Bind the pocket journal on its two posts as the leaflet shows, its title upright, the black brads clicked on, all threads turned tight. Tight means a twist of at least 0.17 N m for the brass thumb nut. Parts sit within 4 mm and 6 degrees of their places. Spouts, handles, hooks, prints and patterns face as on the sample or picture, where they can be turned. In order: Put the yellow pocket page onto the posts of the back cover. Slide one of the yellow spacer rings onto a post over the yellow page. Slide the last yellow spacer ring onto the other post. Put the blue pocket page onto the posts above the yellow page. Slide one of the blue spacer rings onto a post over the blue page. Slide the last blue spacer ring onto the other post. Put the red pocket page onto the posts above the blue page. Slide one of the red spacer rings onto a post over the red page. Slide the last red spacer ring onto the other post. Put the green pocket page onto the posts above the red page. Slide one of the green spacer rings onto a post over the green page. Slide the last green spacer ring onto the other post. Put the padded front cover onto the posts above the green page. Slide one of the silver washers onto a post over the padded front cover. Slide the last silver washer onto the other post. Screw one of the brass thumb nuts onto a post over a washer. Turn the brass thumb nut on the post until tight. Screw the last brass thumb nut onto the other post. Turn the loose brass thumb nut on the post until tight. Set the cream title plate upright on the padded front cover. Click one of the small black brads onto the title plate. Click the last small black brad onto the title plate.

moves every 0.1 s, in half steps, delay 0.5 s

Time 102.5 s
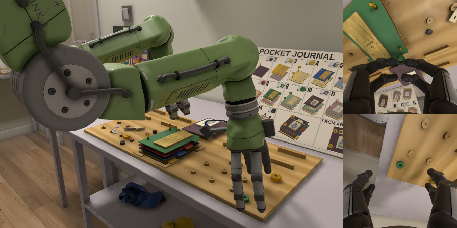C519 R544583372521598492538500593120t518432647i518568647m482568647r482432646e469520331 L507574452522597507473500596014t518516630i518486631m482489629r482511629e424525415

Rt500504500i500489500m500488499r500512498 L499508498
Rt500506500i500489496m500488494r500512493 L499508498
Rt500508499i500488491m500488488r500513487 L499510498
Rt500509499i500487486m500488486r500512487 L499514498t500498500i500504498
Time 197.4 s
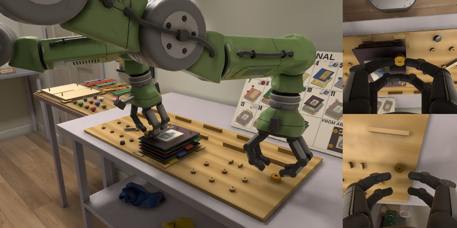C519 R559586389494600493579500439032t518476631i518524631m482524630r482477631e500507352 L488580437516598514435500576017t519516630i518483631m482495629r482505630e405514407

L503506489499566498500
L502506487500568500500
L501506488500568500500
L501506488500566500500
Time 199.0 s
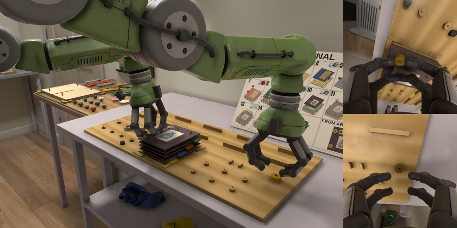C519 R559586389494600493579500439032t518476631i518524631m482524630r482477631e500507352 L489580431519598492542500591017t519516630i518483631m482495629r482505630e406516407

L496506493498530501500
L493506490498554501500t500475482i500537468
L494506492500542500500
hold
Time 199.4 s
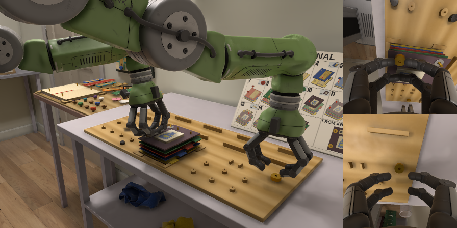C519 R559586389494600493579500439032t518476631i518524631m482524630r482477631e500507352 L489580431517598487561500579017t519516630i518483631m482495629r482505630e408517407

hold
hold
L496504493498530501500
L493504490498554501500
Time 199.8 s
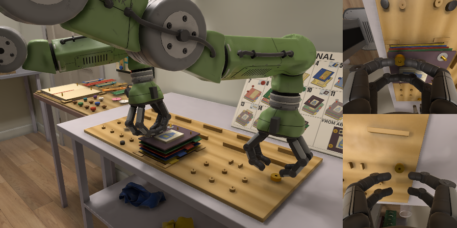C519 R559586389494600493579500439032t518476631i518524631m482524630r482477631e500507352 L488580430513598484577500563017t518516630i518483631m482495629r482505630e409517408

L494506492497542499500
L497506495497518499500
hold
L497504495500502500500
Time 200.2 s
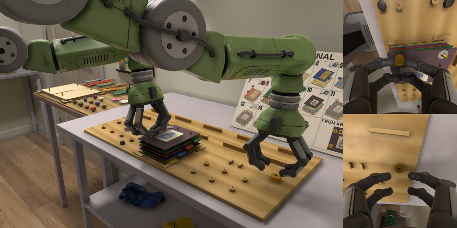C519 R559586389494600493579500439032t518476631i518524631m482524630r482477631e500507352 L488580430512598484580500560017t517515631i518483631m482495629r482505630e410517408

hold
Li499537467
L498506496498506501500
L494506494498528501500t502476481i499537467
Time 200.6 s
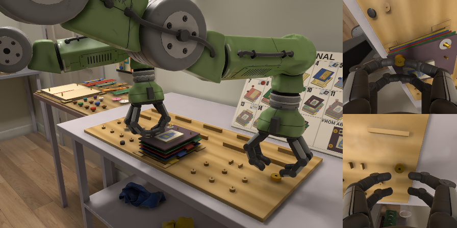C519 R559586389494600493579500439032t518476631i518524631m482524630r482477631e500507352 L487580429508598481592500539017t517515630i518482631m482495629r482505630e412517409

L490504494498550501500i499537467
L493504495497540499500i499537467
Li498537467
L495504496500506500500i498537467
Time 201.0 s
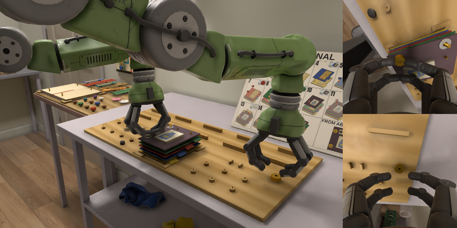C519 R560586389494600493579500439032t518476631i518524631m482524630r482477631e500507352 L487580429508598481592500539017t517515631i518483631m482495629r482505630e411517409

Li498537467
Li498537467
L496504497498506501500i498537467
L494504497498528501500i498537467
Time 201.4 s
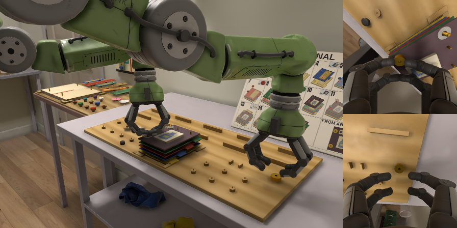C519 R560586389494600493579500439032t518476631i518524631m482524630r482477631e500507352 L486580429503598480599500516017t517515630i518482631m482495629r482505630e413517410

L489504497498550501500i498537467
L491506496500542500500i498537466
Li498537467
L496506497t501476482i498537467
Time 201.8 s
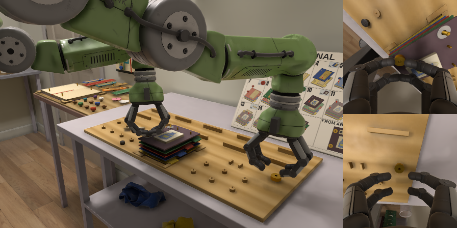C519 R560586389494600493579500439032t518476631i518524631m482524630r482477631e500507352 L486580429503598480599500514017t517515630i518483631m482495629r482505630e413517410

Li498537467
R499502498e504488503 L498506496498504501500t501481487i498531477m500526478r500473478e503490501
R500516500e505496504 Lt500493496i499513494m500511494r500489494e504488503
R500532504 Lt499500500i500500501m500501500r500499500
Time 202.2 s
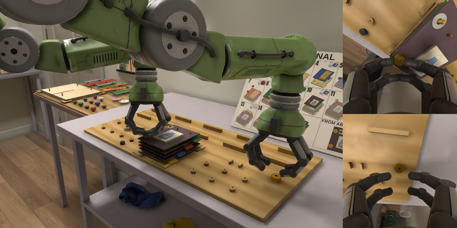C519 R559586389494600493579500439032t518476631i518524631m482524630r482477631e500507352 L484580429498598480600500491018t517515630i518482631m482495629r482505630e415518411

R499534503 Lt499501500i500499500m500499500r500501500
R501520502 Lt499502500i500498501m500499499r500501499
R499510498 Lt500503500i500497501m500499499r500501499
Lt500505500i500494500m500494499r500506499
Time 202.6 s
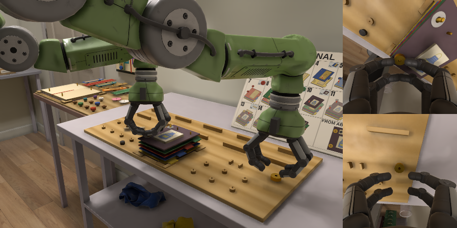C519 R559586389494600493579500439032t518476631i518524631m482524630r482477631e500507352 L484580428498598480599500489018t519516630i518482631m482495630r482505630e415517411

L497498499t500508500i500489499m500485500r500514500
R497498499 L496494500i500489499m500484500r500516500
L495486507500498500500t500503501i500495500m500488501
L493480520501494502500i500501500
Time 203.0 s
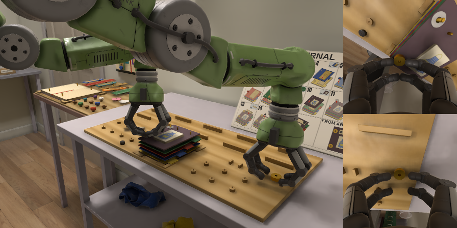C519 R560592389494600493579500439032t518476631i518524631m482524630r482477631e501508353 L484580428497598480599501489022t518518630i518480631m482493630r482507631e415516411

L482482543505486504500i500504500
L474486566506480506500t501499500i500505500
L466492584507476510500i500504500
L463498597510472510500
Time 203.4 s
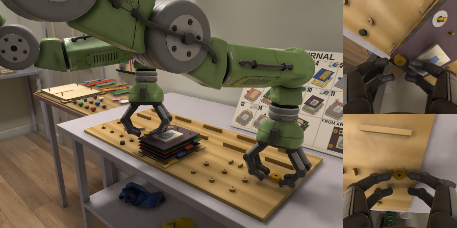C519 R560592389494600493579500439032t518476631i518524631m482524630r482477631e501508353 L484580428497598480599501489040t518526630i518470631m482479630r482521630e415516411

L461502605511470512500
L461506605509470513500
L461510605508470514500
L460510603508470514500
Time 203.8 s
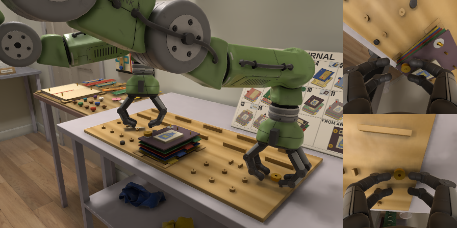C519 R560592389494600493579500439032t518476631i518524631m482524630r482477631e501508353 L480576439496598482600504500036t518525631i518474631m482476631r482524630e415515412

L464510594507472512500
L468510581506476511500
L476508561506482508500
L483504541506488506500
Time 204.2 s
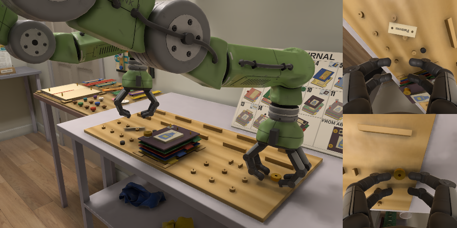C519 R560592389494600493579500439032t518476631i518524631m482524630r482477631e501508353 L472577461491599486597512522034t519525631i518475631m482476631r482524630e420514418

L493502520
L498500505501498502500
hold
L499498498
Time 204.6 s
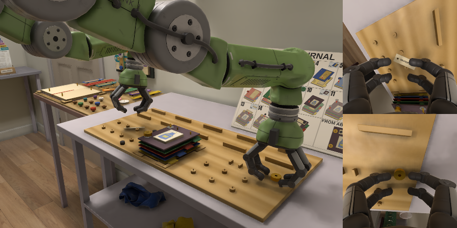C519 R560592389494600493579500439032t518476631i518524631m482524630r482477631e501508353 L465580480485598486589519541034t519525631i518475631m482476631r482524630e425513428

hold
hold
hold
R499500498
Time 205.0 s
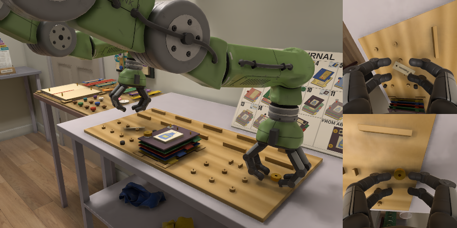C519 R560592389494600493579500439032t518476631i518524631m482524630r482477631e501508353 L464580484483598487587521545034t519525631i518475631m482476631r482524630e427513432

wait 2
R499498498
hold
Rt500505500i500495500m500495500r500505500 L499498498502494499500
L500498496502484499500
Rt500504500i500495500m500495500r500505500 L503500494500472500500
Rt500503500i500495500m500495500r500505500 L506500490500458500500
Ri500495500m500495500r500505500 L508498489500444500500
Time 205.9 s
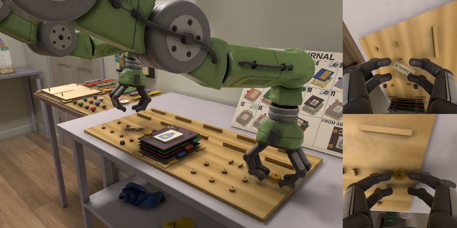C519 R560592389494600493579500439032t518476631i518524631m482524630r482477631e501508353 L464580484483598487587521545034t519525631i518475631m482476631r482524630e427513432

Rt500499500i500498500 L510498488500432500500
Rt500500499i500497498m500498499r500502499 L511498487500428500500
L512500484499426498500
Rt500503499i500495498m500498499r500502499 L510500485499430498500
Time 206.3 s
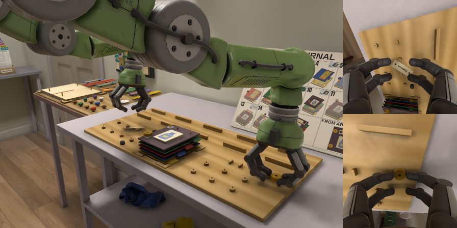C519 R560592389494600493579500439022t518481631i518519631m482519630r482482631e501508353 L464580484485598485579520557034t519525631i518475631m482476631r482524630e426512432

Ri500496499 L510498488500438500500
R499496498 L506498490500450500500
R499494498 L502500492500464500500
R495488503502498499500m500499500r500501500 L503498496500478500500
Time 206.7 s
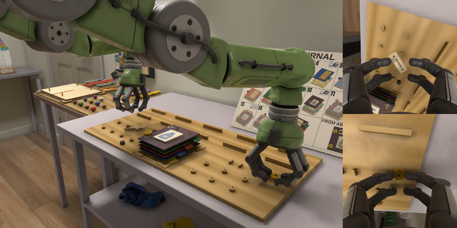C519 R560592389494600493579500439020t518481631i518517631m482514630r482486630e501508353 L467580481494598480543520588034t519525631i518475631m482476631r482524630e426510432

R484480513502494499500t500503499i500496499r500502500
R468472529500484500500
R449468545500476500500
R433466561500468500500
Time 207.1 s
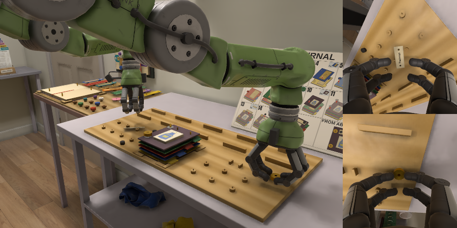C519 R560592389494600493579500439018t518482631i518516631m482513629r482487629e501508353 L469580479503598480503520598034t519525631i518475631m482476631r482524630e423509429

R421466572500462500500
R414468576500458500500
R413468579500458500500
R414470580501458502500
